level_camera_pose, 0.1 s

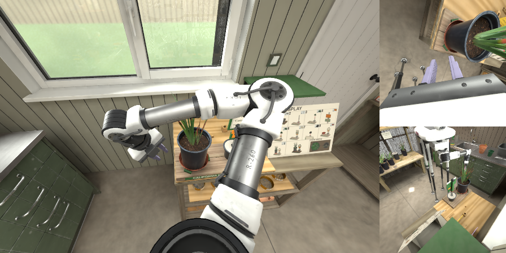R -111 428 316, 31 91 28, 68 -42 60, 30. Base. Head 9 42. Camera 681, 0 67 74, 100 0 0
R472607329531591528568458560030 B500500500 E500500

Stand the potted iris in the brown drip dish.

done
